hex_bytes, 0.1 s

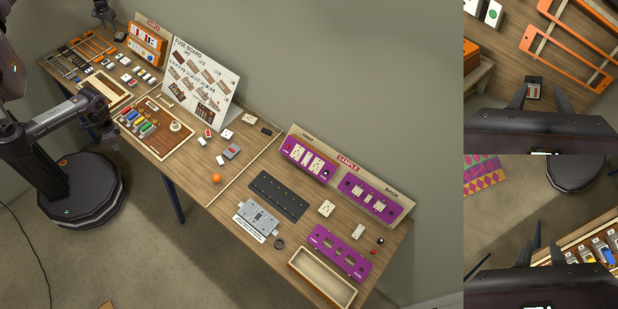R -495 1137 769, 0 100 0, -33 0 94, 32. L -701 1175 1603, 0 100 -1, -96 0 29, 51. Base. Camera 1270, 0 85 53, 100 0 0

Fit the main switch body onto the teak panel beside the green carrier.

7FB7ED8097F9807800B5780C7F27F98008008008938077EE808
